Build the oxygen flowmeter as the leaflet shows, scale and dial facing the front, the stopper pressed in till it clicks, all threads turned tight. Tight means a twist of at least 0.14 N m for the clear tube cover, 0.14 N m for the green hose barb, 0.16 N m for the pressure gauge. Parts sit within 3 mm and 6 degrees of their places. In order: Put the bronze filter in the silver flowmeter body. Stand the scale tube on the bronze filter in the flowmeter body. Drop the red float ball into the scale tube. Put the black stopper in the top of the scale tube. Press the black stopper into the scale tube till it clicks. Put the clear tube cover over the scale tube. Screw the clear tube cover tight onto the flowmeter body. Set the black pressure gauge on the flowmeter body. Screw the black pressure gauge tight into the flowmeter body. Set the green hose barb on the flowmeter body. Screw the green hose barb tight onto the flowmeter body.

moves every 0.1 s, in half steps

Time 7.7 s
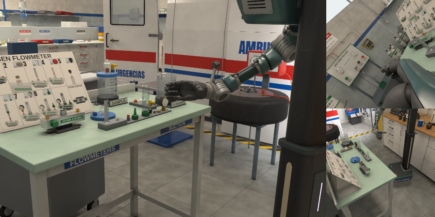C515 R520559528476491403403495525096t515488623i521606624m504606625r487607622l472604602e623525573

R498500498
B500503503
B500510511
R499500496 B499521523
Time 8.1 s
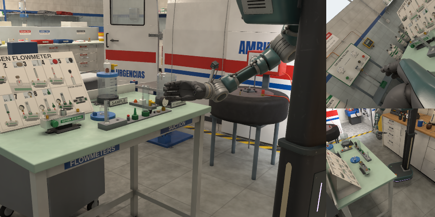C515 R517559526477491403403494523096t515488623i521606624m504606625r487607622l472604602e620525572

B498532535
B497542546
B497550555
B496557562
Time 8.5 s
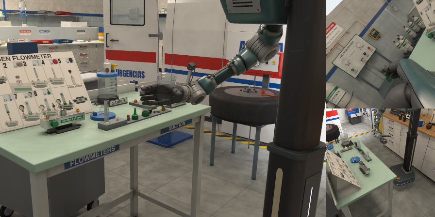C515 R496559505491491401401495510096t515488623i521606624m504606625r487607622l472604602e596525567

B495562568
B494566573
B494568576
B494569577
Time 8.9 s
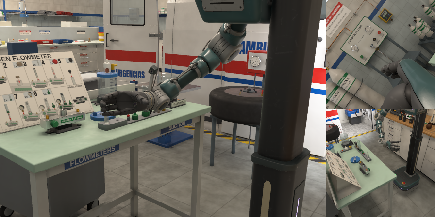C515 R471559469511491401401495489096t515488623i521606624m504606625r487607622l472604602e557525551

B494568575
B494565572
B494561567
B495554560
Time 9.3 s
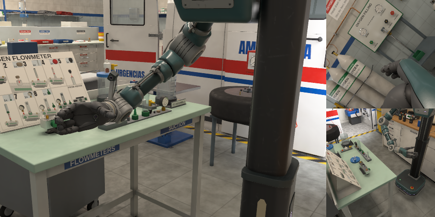C515 R454559430531491405405495470096t515488623i521606624m504606625r487607622l472604602e521525527

B497547552
B498538542
B499529532
B499518520
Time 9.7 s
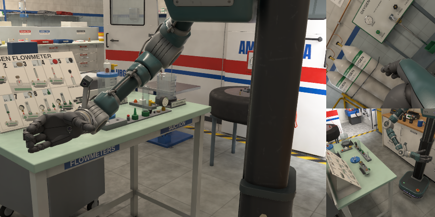C515 R448559407541491409409495459096t515488623i521606624m504606625r487607622l472604602e502525508

B500507509
hold
hold
hold
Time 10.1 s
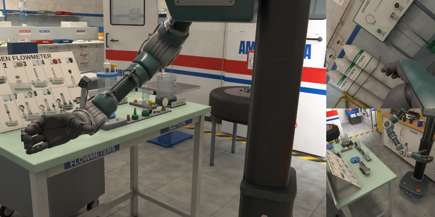C515 R448559407542491410409494458096t515488623i521606624m504606625r487607622l472604602e500525506

hold
hold
hold
hold
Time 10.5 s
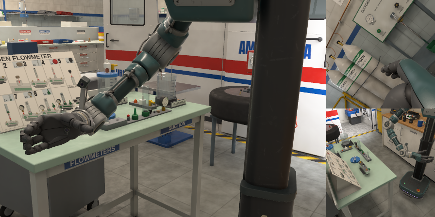C515 R448559406542491410409495458096t515488623i521606624m504606625r487607622l472604602e500525506

hold
hold
R501508496e500508500
R501522496e500522500
R501540496e500538498
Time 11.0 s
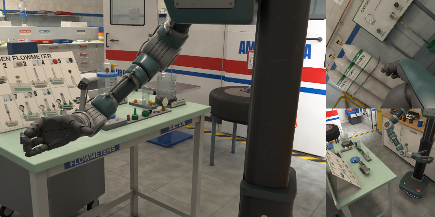C515 R448561406542491410409495458096t515488623i521606624m504606625r487607622l472604602e500527506

R500552498e499546496
R502554498e499548496
R502548498e500546498
R503542496e500544500
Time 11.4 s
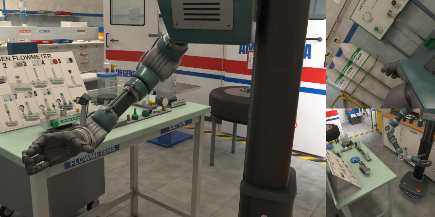C515 R448572406542491410409495458096t515488623i521606624m504606625r487607622l472604602e500537505

R501542496e500544500
R500542498e498544500
R500542498e500542500
R500540498e500540502
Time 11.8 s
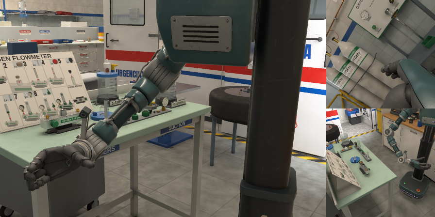C515 R448580406542491410409495458096t515488623i521606624m504606625r487607622l472604602e500545505

R500536498e499540504
R500524498e499532508
hold
R502500498
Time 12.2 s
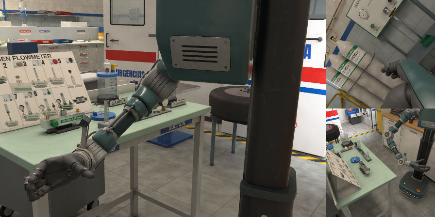C515 R448586406542491410409495458096t515488623i521606624m504606625r487607622l472604602e499552506

hold
hold
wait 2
R500500498
R496496497498504500500
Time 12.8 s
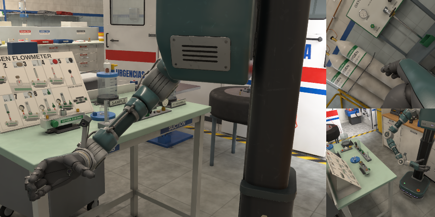C515 R448585406542491410409495458096t515488623i521606624m504606625r487607622l472604602e500551506

R490490500496510499500
R483484503496514499500
R474480508494520497500
R470476514492524497500
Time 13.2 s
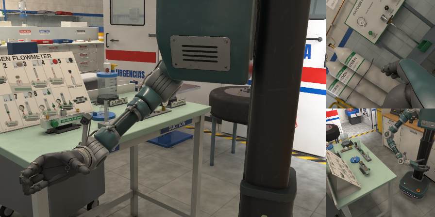C515 R444582407533488407406494467096t515488623i521606624m504606625r487607622l472604602e503553507

R464472521491528495500
R461468532491532495500
R457466542491536493500
R457466554491540491500
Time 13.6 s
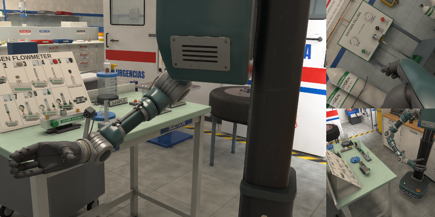C515 R435576413512481403401496489096t515488623i521606624m504606625r487607622l472604602e511555508

R458468564492542487500
R460470577492542485500
R466470588492542485500
R473472599495542483500
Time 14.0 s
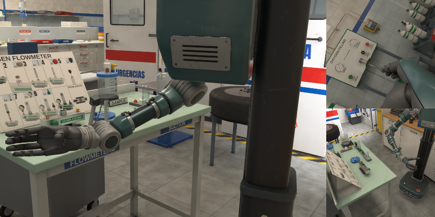C515 R426569429481476405402506518096t515488623i521606624m504606625r487607622l472604602e524556510

R484474607497540481500
R493474610499538480500
R504474608501534478500
R510472605503530478500
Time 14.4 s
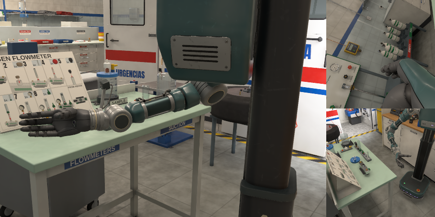C515 R423564452454480413412520542096t515488623i521606624m504606625r487607622l472604602e541555512

R514474603509524479500
R517476602517522478500
R514480603525520480500e553472510
R511484611532520479500e544478503
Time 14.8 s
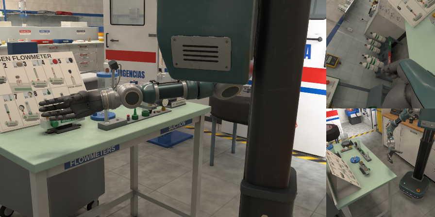C515 R425560474439498421423527559096t515488623i521606624m504606625r487607622l472604602e553550514

R509488625540522478500e534484501
R510492643546526475500e526490500
R516494658547530473500e521494497
R530492671545534470500e517496495
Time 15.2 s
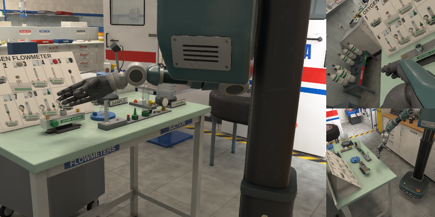C515 R427560503429531437439518577096t515488623i521606624m504606625r487607622l472604602e559547514

R548490675541536468500e517500493
R566486676538538465500e515502492
R581482668533540467500e516502490
R595478656528542466500e515500492
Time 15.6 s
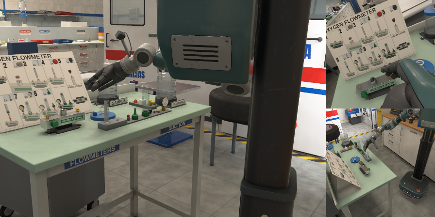C515 R440558539427561468464507593096t515488623i521606624m504606625r487607622l472604602e563547513

R608476640521542467500e515500492
R616474625515540468500e513500494
R619476609511538469500e513500494
R619476593506536473500e511498494
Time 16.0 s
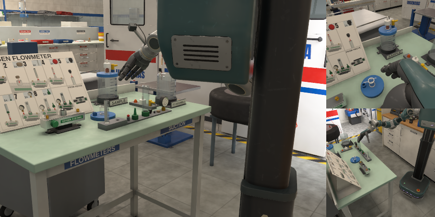C515 R463554566438578494492501600096t515488623i521606624m504606625r487607622l472604602e566547511

R616476574504534476500e511498494
R610478559501532478500e511500494
R600482546499528482500e509500495
R588484536498526484500e509498497
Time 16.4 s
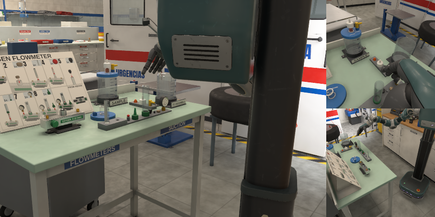C515 R486549580450587507514500599096t515488623i521606624m504606625r487607622l472604602e568547510

R575486526498522488500e507498497
R562488518498516490500e506498499
R547492511497512491500e504500499
R530494505499508494500
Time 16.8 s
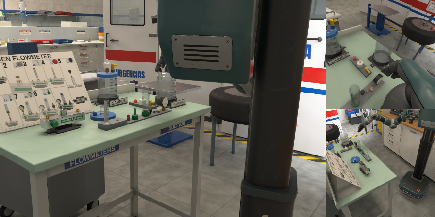C515 R499547585458590511526500597096t515488623i521606624m504606625r487607622l472604602e570546509

R514496502
hold
hold
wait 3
R501496496
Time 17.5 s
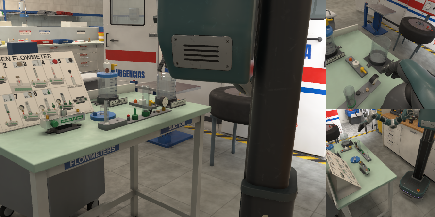C515 R501547585459591511527500596096t515488623i521606624m504606625r487607622l472604602e570546509

hold
hold
hold
Rm500499500
Ri498500500m500488501r500494501l500499501
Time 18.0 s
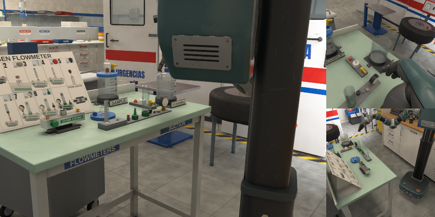C515 R501547585459591511527500596096t515488623i521606624m504605625r487607622l472604602e570546509

Ri496500500m500457488r500467498l502482507
Ri495500500m501442464r502439474l505451500
Rm502457455r502446453l507438474
Ri498500500m502481466r504471452l505458454
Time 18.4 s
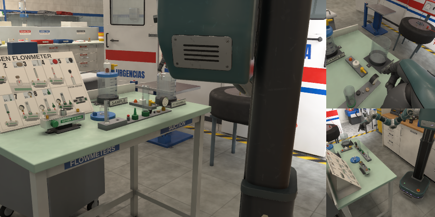C515 R501547585459591511527500596072t515488623i516604624m505546586r490542586l477543591e570546509

Rm501496486r502495472l504485462
Rm501498493r500499489
Rm500500495r500500495l500500494
R500502498503496496500t500505501i500495501l500501496
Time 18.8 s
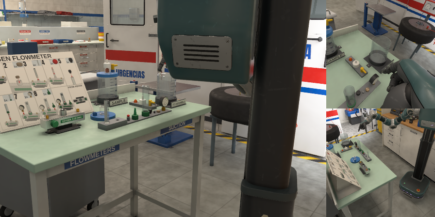C515 R501547585459591511527500596071t515488623i515605624m506544575r490540567l479538562e570546509

R498510502507484491500t500510502i500490502
R497518506512472486500t500512501i500488501
R499526508513468482500t500511499i500487495
R498530512515466482500t500510494i500489491
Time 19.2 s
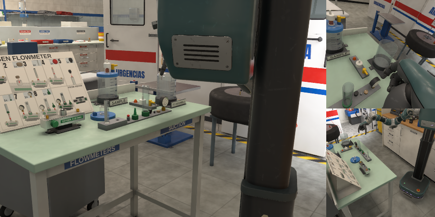C515 R501551587467594512509491599048t515503624i516588623m506544574r490540566l479539560e573545508

R498534514515466482500t500511488i500489484
R498536514515468484500t501511484i501489487
R496538514515468484500t501510488i501490492
R498538514513468482500t501512493i501490498
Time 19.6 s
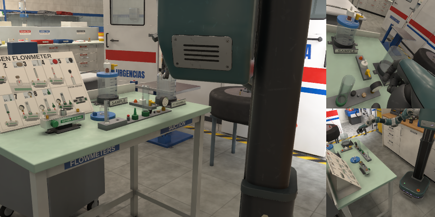C515 R500559591476596515484481597027t517517608i516574608m506544574r490540566l479539560e576544507

R498538516513468482500t501510497i501495499e516480504
R498538516515468484500t500504499i500496500e515478506
R498540516515468484500i500498500
R496540514515468482500t500499500
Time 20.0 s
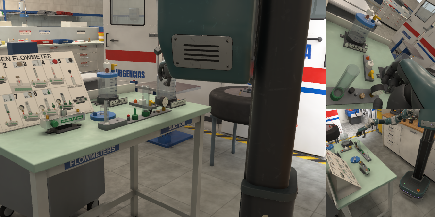C515 R500567595485597520460476588018t517523606i517569608m506544574r490540566l479539560e579540508

R496540514515468482500t500502500
R498540514513468484500t500502499i501497499l500500499
R498538514513466484500t500501500i500499500
R498538514513466482500t500501500
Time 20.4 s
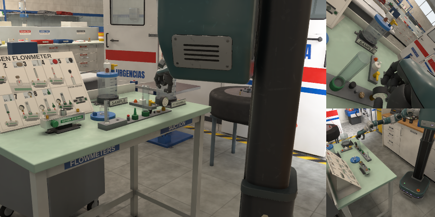C515 R499575598492596526438474574015t517525606i517567608m506544574r490540566l478539559e580535511

R498540514515468482500i499501500
R498540516515468484500i500501500
R498540514513468484500
R498538514513468482500e486448538
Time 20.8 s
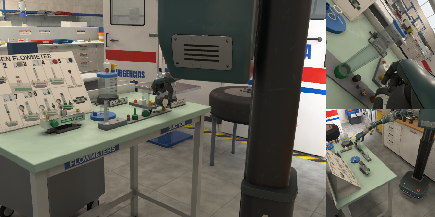C515 R499584602497594534420477555015t517526606i517568608m506544574r490540566l478539559e579529516

R498538512515468482500e479442543
R498536512515466482500e473438542
R500532510513466484500e468446540
R501526508513468484500e472474526
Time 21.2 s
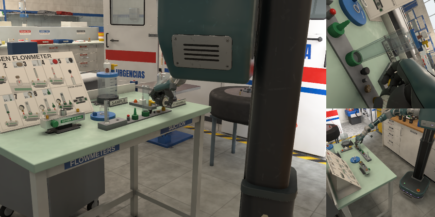C515 R498592606499590543407484533015t517526606i517568608m506544574r490540566l478539559e575518524

R499522506515468482500e479514507
R496518499515468482500e485542494
R495516495513466482500e488552486
R497510495510472485500e487542492
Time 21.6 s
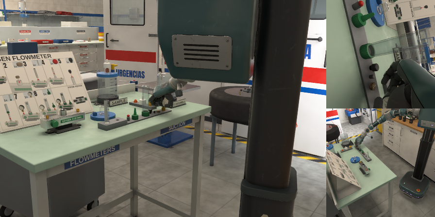C515 R498595607501586551401494511015t517526606i517568608m506544574r490540566l478539559e571521524

R499504496505484493500e491526495
R501500496502494498500
hold
hold
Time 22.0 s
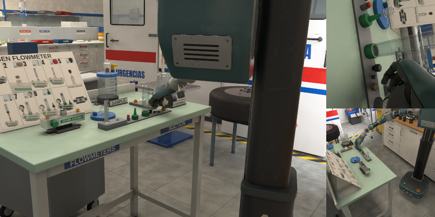C515 R498596607500585553400496507015t517526606i517568608m506544574r490540566l478539559e571524523

hold
hold
R501496496
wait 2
R491504507
R479514517502500500500
R477522517
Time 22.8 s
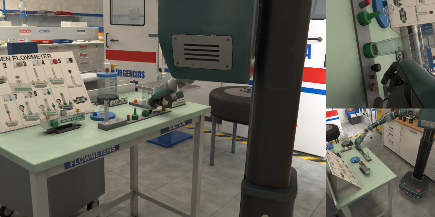C515 R497597610500585553400496507015t517526606i517568608m506544574r490540566l478539559e568527524

R483526505502500500500
R492522499
R499518494
R501508494
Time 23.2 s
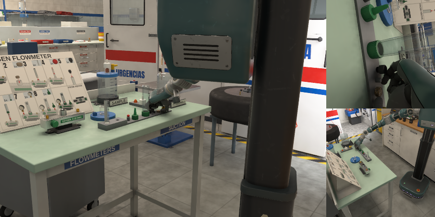C515 R494602611500584554400495507015t517526606i517568608m506544574r490540566l478539559e563532523

Rl501500501
hold
hold
Rt502500501
Rt502504501i501495500
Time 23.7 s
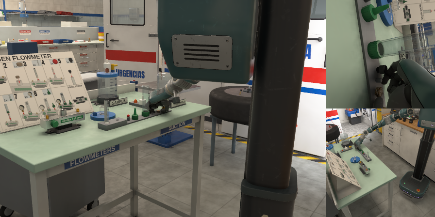C515 R494602611500584554400495507015t516526606i517568608m506544574r490540566l479539560e563532523

hold
hold
Rt501504500i500495500
Ri500495500
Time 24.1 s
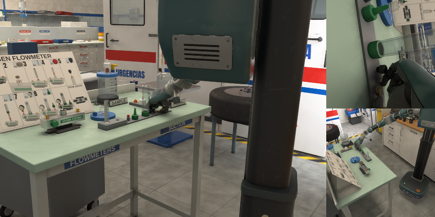C515 R494602611500584554400495507010t516528606i518563608m506544574r490540566l479539560e563532523

Ri500495500
Rt501503500i500495500
Rt501503500i500495500
Rt501499500i500499500
Rt501501499i500498499m500500499r500500499l500500499
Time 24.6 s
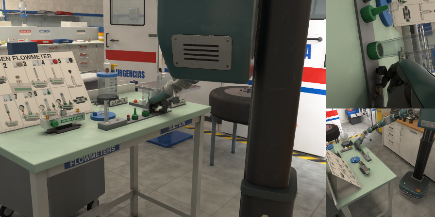C515 R494602611499584554400495507006t517531606i518560608m506544574r490540566l479539560e563532523

R505502495t501502499i500497498m500500497r500500497l500500497
R505492495t501503499i501497499
R513472492i501496499m500500497r500500497l500500497
R523448485t500501500m500500497r500500497l500500498
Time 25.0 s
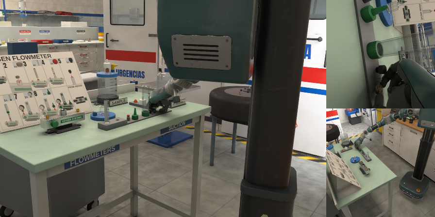C515 R495600611500584554400495507005t518532606i518560608m506544571r490540563l479539557e565530523

R531432472i500497499m500500497l500501498
R527426456r500501498e563454487
R522424447e566482468
R513422431e566502455
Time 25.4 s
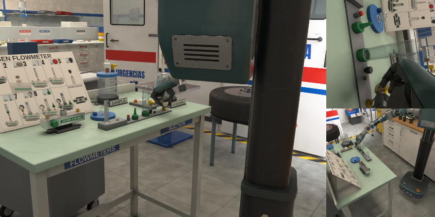C515 R499587603499584554400495506005t518532607i518560608m506544568r490541560l478540555e578521521

R499422417e557522448
R480432404e542530452
R465448399
R447466399i501496499m500500499l500500499
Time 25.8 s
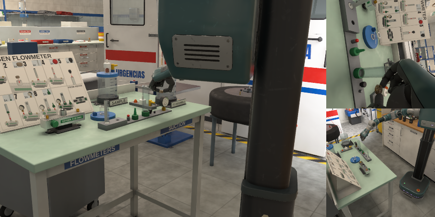C515 R497573585499584554400495506005t518532607i518560608m506544568r490541560l478540555e587525511

R436478401r500501499
R428490404
R425498406i500497498
R419508409m500500501
